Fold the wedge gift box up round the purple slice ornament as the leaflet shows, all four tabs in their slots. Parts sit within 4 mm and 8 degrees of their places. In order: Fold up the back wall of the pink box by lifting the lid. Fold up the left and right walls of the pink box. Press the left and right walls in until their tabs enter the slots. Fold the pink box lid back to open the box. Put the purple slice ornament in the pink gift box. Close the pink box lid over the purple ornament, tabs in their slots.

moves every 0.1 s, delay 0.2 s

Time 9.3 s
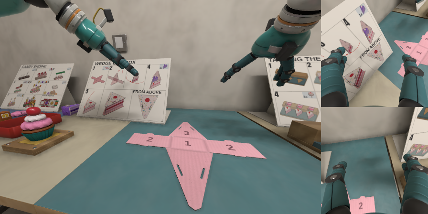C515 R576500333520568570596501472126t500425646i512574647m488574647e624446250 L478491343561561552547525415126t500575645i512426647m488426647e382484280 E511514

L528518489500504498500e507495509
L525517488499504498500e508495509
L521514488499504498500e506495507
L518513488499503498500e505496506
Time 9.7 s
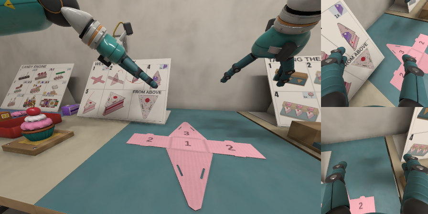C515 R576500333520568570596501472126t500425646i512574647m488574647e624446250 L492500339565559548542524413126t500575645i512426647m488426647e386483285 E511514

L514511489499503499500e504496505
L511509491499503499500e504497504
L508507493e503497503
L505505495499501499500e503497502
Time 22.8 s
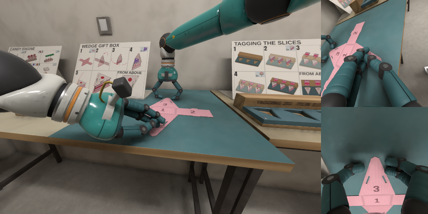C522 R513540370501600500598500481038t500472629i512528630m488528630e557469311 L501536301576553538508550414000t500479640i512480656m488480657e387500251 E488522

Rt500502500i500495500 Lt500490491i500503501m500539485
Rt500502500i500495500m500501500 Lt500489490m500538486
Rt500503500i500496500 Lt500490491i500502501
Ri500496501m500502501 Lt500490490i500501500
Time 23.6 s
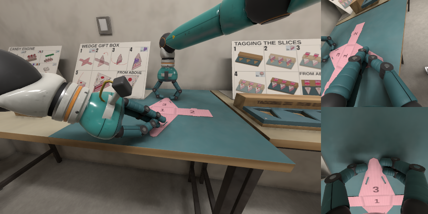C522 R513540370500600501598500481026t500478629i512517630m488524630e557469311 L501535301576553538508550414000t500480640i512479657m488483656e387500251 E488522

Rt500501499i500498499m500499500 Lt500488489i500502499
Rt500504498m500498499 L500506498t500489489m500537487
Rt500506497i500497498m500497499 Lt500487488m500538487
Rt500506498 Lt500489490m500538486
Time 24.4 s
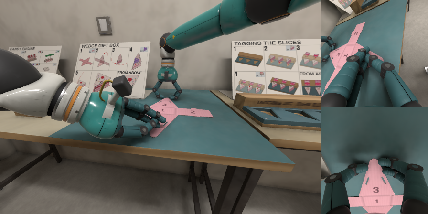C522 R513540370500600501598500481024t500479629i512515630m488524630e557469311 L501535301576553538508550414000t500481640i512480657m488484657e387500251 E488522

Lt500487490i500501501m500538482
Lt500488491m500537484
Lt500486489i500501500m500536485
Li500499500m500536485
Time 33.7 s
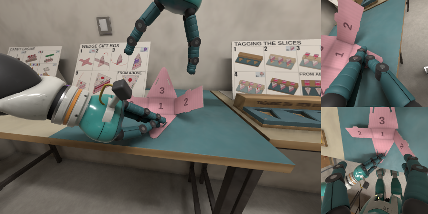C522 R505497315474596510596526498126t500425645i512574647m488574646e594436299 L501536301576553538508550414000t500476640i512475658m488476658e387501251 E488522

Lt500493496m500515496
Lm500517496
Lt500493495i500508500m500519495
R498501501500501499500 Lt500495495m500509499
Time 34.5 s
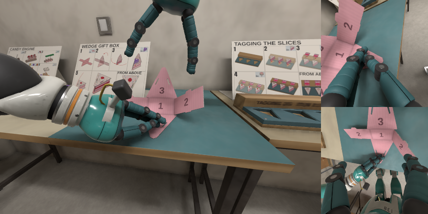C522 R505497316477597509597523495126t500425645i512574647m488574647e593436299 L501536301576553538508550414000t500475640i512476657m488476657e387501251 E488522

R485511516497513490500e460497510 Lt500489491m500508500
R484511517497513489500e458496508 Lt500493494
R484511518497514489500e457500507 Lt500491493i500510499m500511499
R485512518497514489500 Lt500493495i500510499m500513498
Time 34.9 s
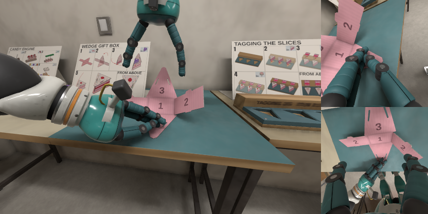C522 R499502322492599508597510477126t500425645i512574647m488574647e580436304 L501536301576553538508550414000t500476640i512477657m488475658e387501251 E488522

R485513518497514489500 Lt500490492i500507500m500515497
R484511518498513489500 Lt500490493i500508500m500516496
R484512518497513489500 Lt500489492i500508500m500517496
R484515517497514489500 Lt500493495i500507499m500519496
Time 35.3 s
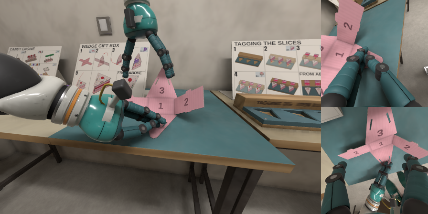C522 R493507330510599503590492457126t500425645i512574647m488574647e560437306 L501536301576553538508550414000t500476640i512476657m488477657e387501251 E488522

R485518516498514489500 Li500506499m500514497
R488523512499511491500 Lt500493495i500506499m500507499
R491528508499508494500 Lt500493496i500507499m500505500
R495528500499503497500 Lt500492495i500507498
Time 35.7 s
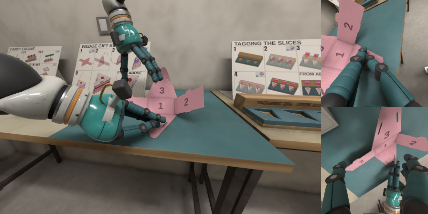C522 R487513336526596494577475441126t500425645i512574647m488574647e539445305 L501536301576553538508550414000t500476641i512474658m488478657e387501251 E488522

R498524490500499499500 Lt500493496m500506500
R501508479500494499500 Lt500494497
R505490470499489498500 Lt500495497i500509498m500510499
R511478467498486498500 Lt500496497m500511499
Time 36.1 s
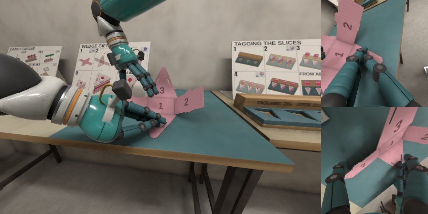C522 R485524334531595492574471439126t500425645i512574647m488574647e531453304 L501537301576553538508550413000t500474640i512476657m488475658e387501251 E488522

R517476469497485497500 Lt500497498m500513499
R524477474497484497500 Li500508499m500515498
R530480478497483497500t500501500 Lt500495497i500508500m500518496
R536485485496483498500 Lt500496497m500521495
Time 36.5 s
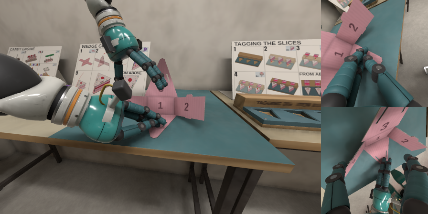C522 R491515321535594497584467457126t500424645i512574647m488574647e540445305 L501537300576553537508549413000t500475641i512477656m488474658e387501251 E488522

R540490492496484498500e537487502 Lm500521494
R539496500496485501500e540490500 Lt500497498i500508500m500521495
R535501505496487504500 Lt500495497m500516497
R525505508494489507500t500504502 Lt500495496i500508500m500518497
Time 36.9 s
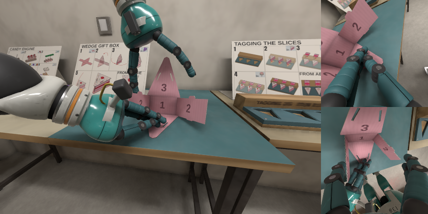C522 R507509315537593502591464481126t500423644i512574647m488574647e555437306 L501536301576553538508550414000t500475641i512476657m488477657e387501251 E488522

R514507510491492511500 Lt500496496i500507499m500516498
R507508511491494513500t500504502 Li500508499
R505510509492495515500 Lt500495495i500505500m500517498
R504511507493495515500t500504502 Lm500512499
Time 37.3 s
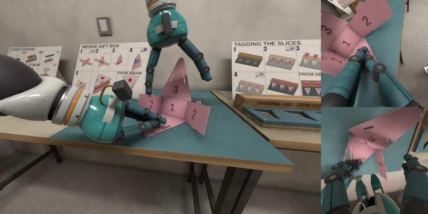C522 R515511318523597497597477498126t500423645i512574647m488574647e572438306 L501537301576553538508550414000t500476641i512475658m488478657e387501251 E488522

R504512506494495515500t500504502 Lt500493493m500513498
R503513506494496516500 Li500506500m500515498
R503512505495496517500t500500499 Lt500492492m500518497
R502510505496497515500t500498499 Lt500488488i500508499m500518497
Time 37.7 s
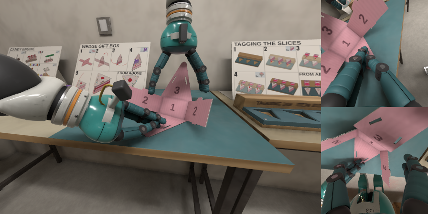C522 R517516320501599489600500508126t500427647i512574647m488574647e585444305 L501537300576553538508550414000t500478641i512475658m488477658e387501251 E488522

R502509504496497513500 Lt500491492i500509499m500522496
R501506503498498508500 Lt500489491i500509499m500523495
Lm500524495
Lt500488490m500525494
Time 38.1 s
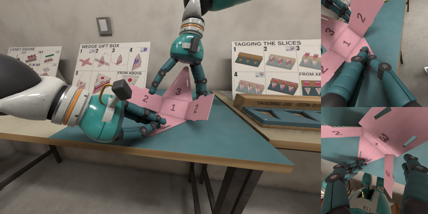C522 R517520322481596482597522512126t500425646i512574647m488574647e595451302 L501536301576553538508550414000t500480641i512478658m488479658e387501251 E488522

R500500500500500500500 Lt500487489m500526494
Lt500488490m500527494
R501501501499500502500 Lt500488489m500529493
R501502501499499503500t500502500i500497500m500497500 Lt500487488m500530493
R500502500499501501500t500503501i500497501m500497501 Lt500487488m500531492
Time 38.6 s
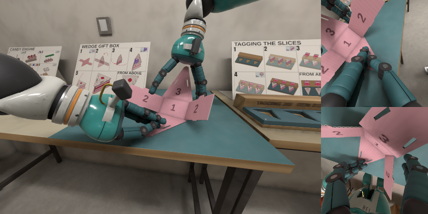C522 R517520322479596482596523513126t500425646i512574647m488574647e596452302 L501536301576553538508550414000t500480641i512478658m488480657e387501251 E488522

R497499498499503498500t500501500i500499500m500499500 Lt500487489m500531491
R496497497499504496500 Lt500486489m500531490
R496497498500504496500t500503501i500497501m500497501 Lt500486490
R496498498500503496500t500504499i500496499m500496499 Lt500484487m500529491
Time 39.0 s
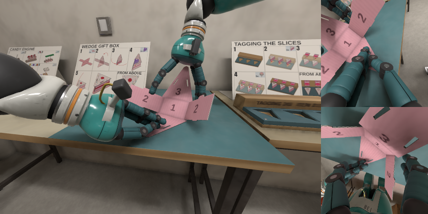C522 R517520321479596481597523510126t500427646i512572647m488572647e597452302 L501536301576553538508550414000t500482641i512480658m488482657e387501251 E488522

R496498498499503497500 Lt500488491
R496498499499504497500t500502499i500497499m500497499 Lt500488489m500530490
R496498499500504497500t500503500i500496500m500496500 Lt500487489
R496498499500503497500t500503500i500495500m500495500 Lt500484486m500531490
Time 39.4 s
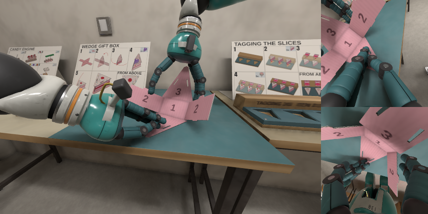C522 R515519321483597481598518504119t500431646i512567647m488567647e594451303 L501536301576553538508550414000t500480641i512479658m488483657e387501251 E488522

R496498498499503497500t500506500i500495500m500495500 Lt500485487m500531489
R496498498499503497500t500503500i500495500m500495500 Lt500487489m500532489
R495498499500503497500t500505500i500495500m500495500e491494502
R495499500500503497500i500495500m500495500 Lt500489491m500516497
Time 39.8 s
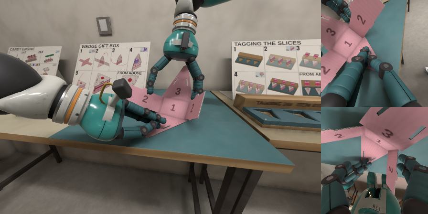C522 R513518320486597481599514499109t500436646i512562647m488562647e591450304 L501536301576552538508551414000t500480641i512479658m488483657e387501251 E488522

R496499500500502497500t500504500i500495500m500495500 Lt500488490m500507499
R496499499499502497500t500503500i500495500m500495500 Lm500503500
R495499499499503498500t500504500i500495500m500494500 Lt500485488
R496499500500503498500t500508500i500495500m500494500 Lt500489492i500506498m500507499
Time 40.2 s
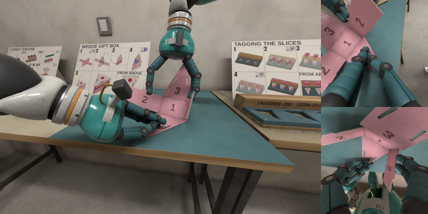C522 R512518320490598482599509495098t500441646i512556647m488557646e587448305 L501536301576553538508550414000t500480641i512479658m488481657e387501251 E488522

R497499500500502498500t500505500i500495500m500494500 Lt500488491i500507498m500510499
R496500500500502498500t500505500i500499500m500499500 Lt500488491i500507498m500512498
R496500500499502498500t500501500i500497500m500496500 Lt500490493i500507497m500513498
R497500501499502498500t500504500i500494500m500493500 Lt500488492m500514498
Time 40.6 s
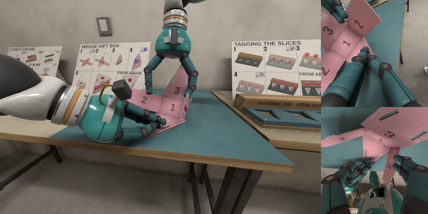C522 R510517319493598482599506491086t500447646i512550647m488551646e584447306 L501536301576553538508550414000t500480641i512478658m488479658e387501251 E488522

R497500501500502498500t500504500i500493500 Lm500515497
R496500500500502498500t500500499i500498500m500498500 Lt500490494i500501499m500516497
R496500500500502498500t500505499i500495500m500495500 Lt500489493i500502500m500518497
R497500501t500509500i500495500m500495500 Lt500492495m500518496
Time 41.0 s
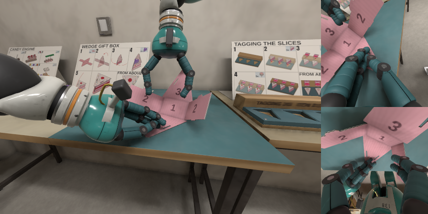C522 R508517319495598481599503488077t500451646i512545646m488545646e581447306 L501536301576553538508550414000t500478641i512481656m488479658e387501251 E488522

R497500501500501499500t500506500i500495500m500495500 Lt500488491m500520495
R497500501499502498500t500505500i500495500m500495500 Lt500492495i500505500m500523493
R497500501t500505500i500495500m500495500 Lt500491494i500505500m500521493
R497501501500501499500i500495500m500495500 Lt500493495i500504501m500524492
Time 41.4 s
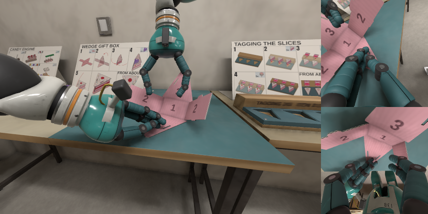C522 R507517319497598481599500486066t500457645i512540647m488540646e579447307 L501536301576553538508550414000t500476641i512478656m488479657e387501251 E488522

R497501501500501499500t500505500i500495500m500495500 Lt500493494i500504500m500509499
R496500501500501499500t500505500i500495500m500495500 Li500504500m500507500
R496500501500501499500t500505500i500495500m500495500 Lt500493493i500504500m500506501
R497501501t500505500i500495500m500495500 Lt500493493i500504500m500504500
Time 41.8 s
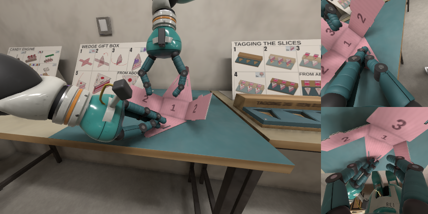C522 R506517320498598481599499484055t500463645i512535647m488535646e577447307 L501536301576553538508550414000t500476641i512476658m488479657e387501251 E488522

R498501501t500505500i500496500m500496500 Lt500492492i500505500m500505500
R498501501t500503500i500498500m500498500 Lt500491491i500507499
Ri500498500m500499500 Lt500490491i500508499m500506499
Rt500502500i500498500m500498500 Li500505499m500511499
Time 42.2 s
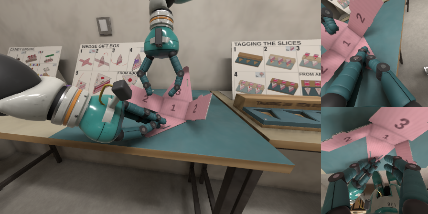C522 R505517320499598481599498483044t500469645i512530647m488530646e575447308 L501537300576553538508550414000t500477640i512476658m488477658e387501251 E488522

Rt500501500i500499500m500499500 Lt500489492i500503499m500513498
Rt500498500i500502500m500502500 Lt500490493i500502499m500515497
Rt500489500i500511500m500511500 Lt500487490i500503499m500514497
Rt500481500i500518500m500519500 Lt500491493i500503500m500514496
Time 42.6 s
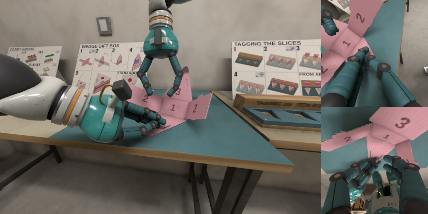C522 R504517320499598481599498483041t500470645i512528647m488528646e575447308 L501536301576553538508550414000t500477640i512478657m488478658e387501251 E488522

Rt500475500i500525500m500522501 Lt500489492i500505500m500518494
Rt500474500i500523500m500527500 Li500505500m500520494
Rt500473500i500528500m500528500 Lt500492494i500504500m500512497
Rt500483500i500518500m500518500 Lt500491492i500505499m500506499
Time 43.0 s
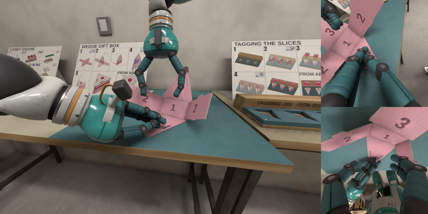C522 R504517320499598481599498483083t500448646i512549647m488549647e575447308 L501536301576553538508550414000t500476640i512477657m488479656e387501251 E488522

Rt500490500 Li500504499m500504500
Rt500496499i500505499m500504499
Lt500492493i500505499m500506500
Lt500493494i500505498m500505501
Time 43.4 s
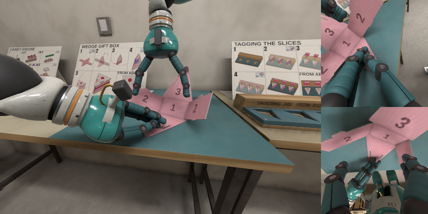C522 R504517320499598481599498483126t500426646i512571647m488571647e575447308 L501537301576553538508550414000t500475640i512476657m488478657e387501251 E488522

R500496501 L499503501t500494494i500506498m500506500
R500490501 L499502501t500493494i500505499m500507499
R502484501503502501500 L500502501
R504480501506504502500 Lt500492495m500510498
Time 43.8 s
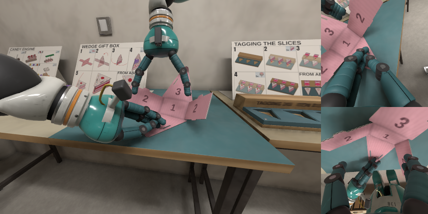C522 R504516320499598481599498483126t500425645i512574646m488574647e575447308 L501537300576553537508550413000t500476640i512479656m488477658e387501251 E488522

R506481501510506503500 Li500504500m500512497
R507487501514508503500 Li500504500m500510497
R508492502515509504500e520483489 Lt500489490i500504500m500505499
R508495502515509505500e519485489 Li500505500m500504499
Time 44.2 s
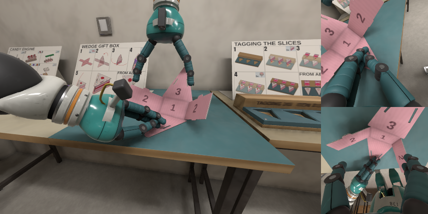C522 R506508321495600493597503477126t500425645i512574646m488574647e579441305 L501536301576553537508549413000t500475640i512478656m488478657e387500251 E488522

R508496502515508505500e517492491 Lt500491492i500505501m500504500
R508497502515508504500e515494492 Lm500506499
R508498503515509504500 Lt500493493i500505500m500505500
R508499504515509505500 Lt500494495i500505499
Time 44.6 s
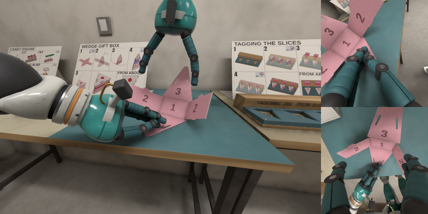C522 R510506322489598517593516466126t500425645i512574646m488574647e588435301 L501536301576553537508549413000t500475640i512475658m488477657e387500251 E488522

R509502507515508505500 Lt500493494
R510506510514508504500 Lt500492494i500504498m500504500
R511513514510506503500 Lt500490493
R511520519 Lt500492494i500504499m500503500
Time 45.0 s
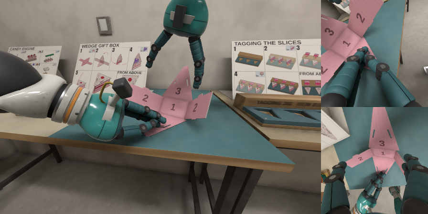C522 R513505325486590540586531460126t500425645i512574646m488574647e593434298 L501536301576553537508549413000t500476640i512477657m488478657e387500251 E488522

R509522520501500500500 Lt500490491i500506499
R504518518 Lt500494495i500505500
R496512514500496500500e496503503 Lt500493495m500506499
R489506509500492500500e495500503 Lm500508498
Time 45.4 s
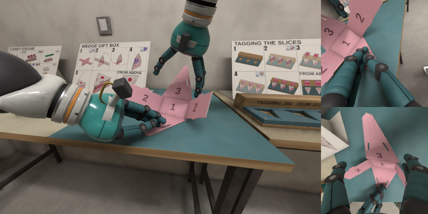C522 R517513333486587547584535459126t500425645i512574646m488574647e597439298 L501536301576554537508549413000t500475640i512477656m488476657e387500251 E488522

R486502507501489500500 Lt500491494i500505500m500509497
R485501506500486500500 Lt500491493m500505499
R484501505500484500500 Li500505500m500505499
R483499505500484500500m500498501 Lt500491492i500505500m500507499
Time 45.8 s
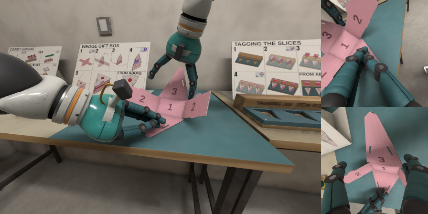C522 R513516337480587545589535471126t500425645i512574646m488575646e595441300 L501537301576553538508549413000t500475640i512476657m488478656e387500251 E488522

R484500504500485500500 Lt500492494i500505500m500507500
R485500503500486501500 Lt500491493m500505500
R489500501500490501500m500497501 Lt500492494i500505499m500506500
R494500501500494501500 Lt500491493m500505500
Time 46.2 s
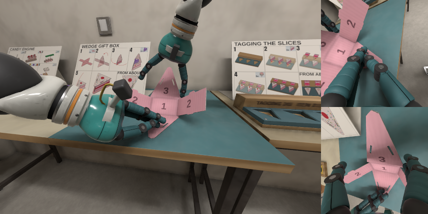C522 R506516339471587539594535493126t500425645i512574646m488576646e593442301 L501537301576554538508549413000t500475640i512474658m488477657e387500251 E488522

R500497499500497500500m500496502 Li500505498m500505500
R505493496500499500500 Lt500492494i500505498m500505500
R505486488m500499500 Lt500491494i500505499m500505499
R503480480m500501499e507486492 Li500505499m500504499
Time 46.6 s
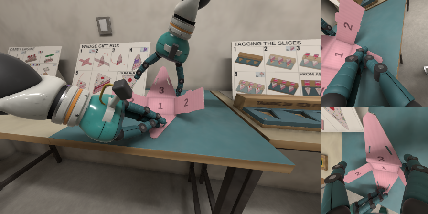C522 R504515338467587536594535501126t500425645i512574646m488573647e592442301 L501537301576554537508549413000t500474640i512476657m488475658e387500251 E488522

R499474471m500502499e503480491 Lt500492494i500505500m500505499
R495470464499501498500 Lt500494495m500506498
R490476471496504494500 Li500506500
R485486484492508489500 Li500506500m500507498
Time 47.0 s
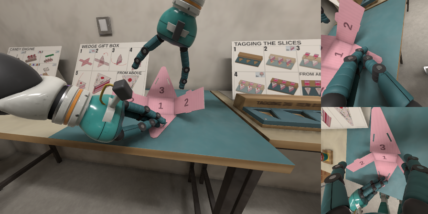C522 R504505328467587536594535500126t500425645i512574646m488573647e595437298 L501537301576554537508549413000t500473640i512476657m488475657e387500251 E488522

R483495494491510486500 Lt500493495i500507500
R484499499491510486500 Li500507499
R486501502491510487500 Li500505499m500506500
R486502504491509487500 Lt500494496
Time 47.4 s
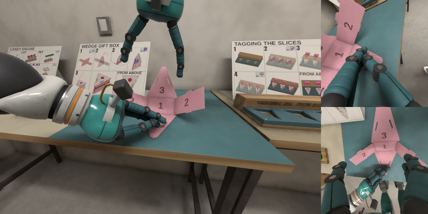C522 R499500322486595529597519486126t500425645i512574646m488574646e582429300 L501536301576553537508549413000t500474640i512475657m488476656e388500251 E488522

R485503504492509486500 Lt500494496i500506499
R485503504492510486500 Lm500508500
R485503505492510487500 Lt500494495i500507499m500506500
R486504505492510487500 Li500506500
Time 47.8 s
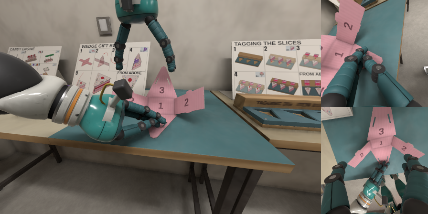C522 R493501323509598517596496471126t500425645i512574646m488574646e563429303 L501536301576554537508549413000t500473640i512476657m488476657e387500251 E488522

R488504504492509488500 Lt500494495i500507500m500505500
R489503504493507489500 Li500506500m500505499
R492502503495505492500 Lt500493495i500505500
R495502501497504495500
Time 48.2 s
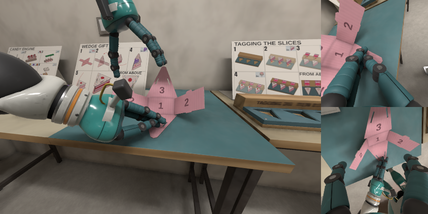C522 R488502324529596501588474460126t500425645i512574646m488574646e544433303 L501536301576554537508549413000t500474640i512476657m488475657e387500251 E488522

R498501501 Lm500506499
Lt500493496
Li500506499m500506500
hold
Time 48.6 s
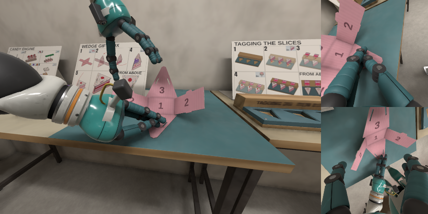C522 R486502325535594496584467457126t500425645i512574646m488574646e535437301 L501536301576554537508549413000t500474640i512474658m488476657e387500251 E488522

Lt500495496
R500504500 L500503500i500506499m500505499
R501509501 L500505500t500495497i500505498
R502519501 Lt500493495i500506499
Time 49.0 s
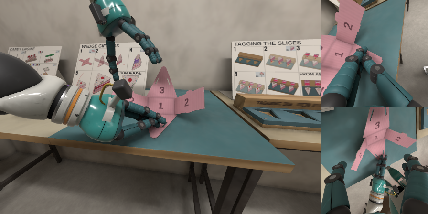C522 R486502325535594496584467457126t500425645i512574646m488574646e535437301 L501537301576554537508549413000t500474640i512475657m488475657e387500251 E488522

R503526500500499500500 L500505500t500494496i500507499m500509499
R507525495500498500500 Lt500496497m500511498
R512519488500497500500 Li500507500m500512498
R520506483499493499500e519490503 Li500508500m500515497
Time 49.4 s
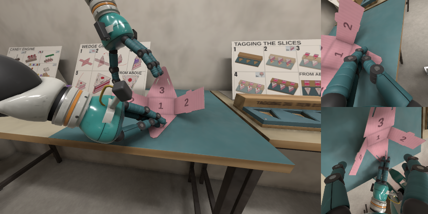C522 R487511324535594497584467458126t500425645i512574646m488574646e535440303 L501537301576553538508550414000t500473640i512475656m488474657e387501251 E488522

R527493480498489498500 Lt500495496i500507501m500517497
R532487483497486498500 Lt500494496i500506500m500514498
R536489490497485498500 Lm500510499
R536493497498486498500 Li500506499m500507500
